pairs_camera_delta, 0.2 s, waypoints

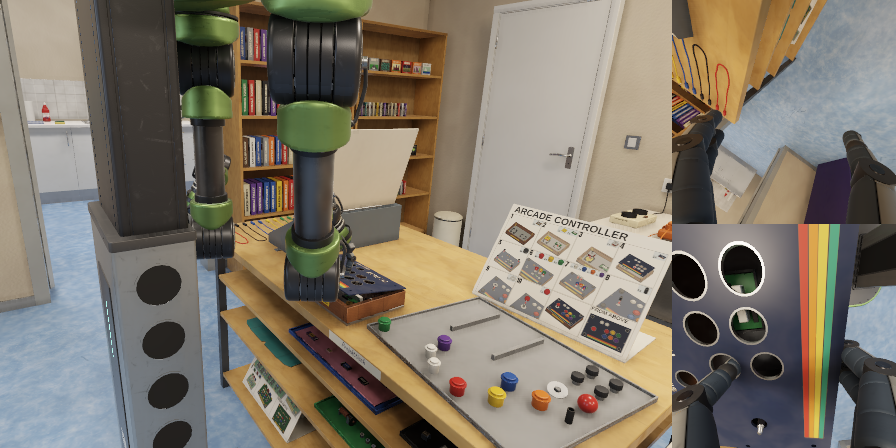R -9 148 1200, -10 95 30, -82 9 -57, 77, tips 0 -49 145, 12 46 146, -12 45 146. L -441 3 1387, -20 64 74, -51 58 -63, 126, tips 0 75 145, 12 -74 147, -12 -74 147. Base. Camera 1366, 4 -96 -29

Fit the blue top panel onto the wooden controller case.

R: position x=-1 y=+4 z=+1 rotation rx=+0.4 ry=+0.1 rz=-0.3 grip=-12 thumb thumb_x=+0 thumb_y=+3 thumb_z=+0 index index_x=+0 index_y=-2 index_z=+1 middle middle_x=+0 middle_y=-2 middle_z=+1 | L: position x=+0 y=+0 z=+0 | base forward=+0 left=+0 turn_left=+0.0
